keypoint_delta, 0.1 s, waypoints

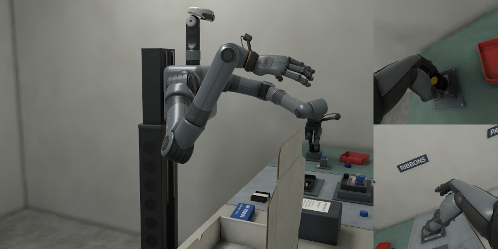R 343 45 1202, 74 51 44, 58 -14 -80, 96, tips 17 -13 122, 29 106 123, 6 107 125, -18 107 121. L 603 389 1719, 1 100 0, -13 0 -99, 44, tips 17 -16 124, 26 -77 125, 6 -76 125, -14 -43 56. Base. Camera 1232, 0 17 99, 100 0 0

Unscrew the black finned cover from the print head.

R501500500 L501502500453500508546500488t500506500i501493500m500492500r500501503 B500500501
